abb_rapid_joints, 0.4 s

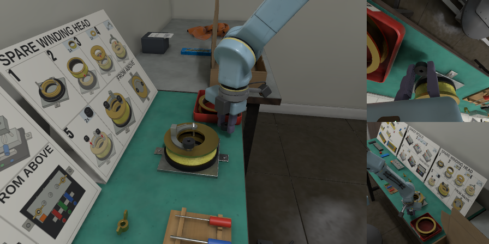R joints 76 44 30 111 -47 41 -78, 337 -392 814, 0 0 -100, -71 71 0, 24. Torso joints 473. Camera 370 122 1171, 13 -82 -56, -99 -16 -1
MoveAbsJ [76.2,43.8,29.7,111.0,-47.4,40.9,-77.9], vmax, fine, tool0;
g_MoveTo 23.9;
Set_torso [472.6];

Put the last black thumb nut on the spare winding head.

MoveAbsJ [80.6,38.4,37.1,109.0,-45.9,51.5,-96.0], vmax, fine, tool0;
g_MoveTo 0.0;
